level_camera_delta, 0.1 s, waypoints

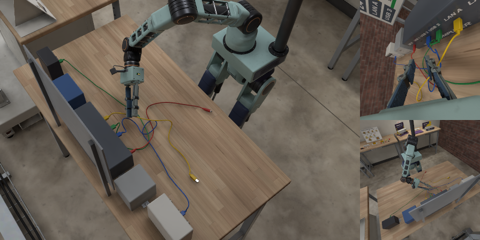R -163 1350 885, 2 46 -89, -62 70 35, 29. Base. Camera 1451, 2 85 53, 100 -3 0

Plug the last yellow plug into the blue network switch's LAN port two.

R540497465520483527500 B500500500
